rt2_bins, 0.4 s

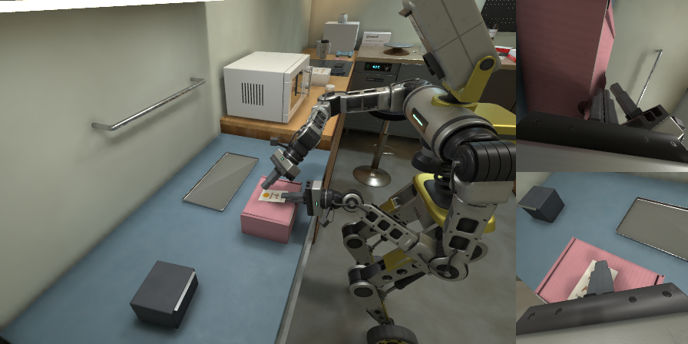R 548 95 125, 62 34 -71, 49 -87 0, 0. L 479 115 100, 97 -14 -18, 17 -3 98, 0. Base. Camera 456 746 651, 14 -80 -58, -99 -16 -2

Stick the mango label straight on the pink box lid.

0 131 134 111 128 128 128 255 128 128 127 128 128 128 255 128 128 128
